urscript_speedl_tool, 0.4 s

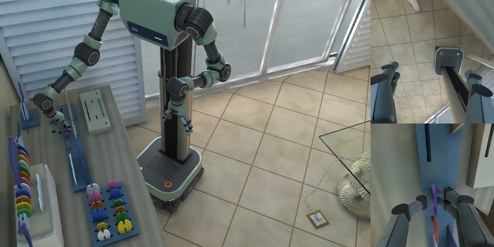R -605 1313 1198, 19 98 8, 91 -20 36, 1, tips 0 -6 144, 12 12 147, -12 12 146. L -9 1156 1114, 0 100 0, -84 0 55, 126, tips 0 75 145, 12 -74 147, -12 -74 147. Base. Camera 1375, 2 72 70, 100 -3 0

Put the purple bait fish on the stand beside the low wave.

speedl(in_tool([0.002, 0.029, -0.140, 0.00, 0.00, 0.02]), a=5) # right
rq_move(255) # right
set_thumb([0.000, 0.000, 0.000]) # right
set_index([0.000, 0.000, 0.000]) # right
set_middle([0.000, 0.000, 0.000]) # right
speedl(in_tool([0.000, 0.000, 0.000, 0.00, 0.00, 0.00]), a=5) # left
rq_move(0) # left
set_thumb([0.000, 0.000, 0.000]) # left
set_index([0.000, 0.000, 0.000]) # left
set_middle([0.000, 0.000, 0.000]) # left
set_base([0.000, 0.000, 0.000])
